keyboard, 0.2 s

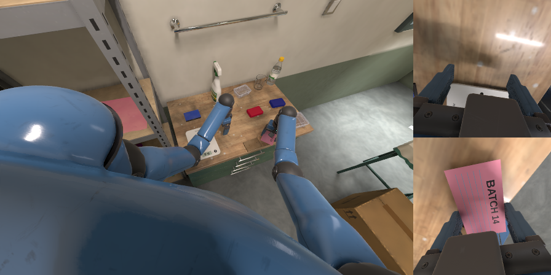R 394 752 430, 0 100 0, 87 0 -50, 76. L 96 721 482, 0 100 0, 34 0 -94, 94. Camera 788, 0 87 49, 100 0 0

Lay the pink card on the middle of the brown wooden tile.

R> a39 r5 s16 e15 x3
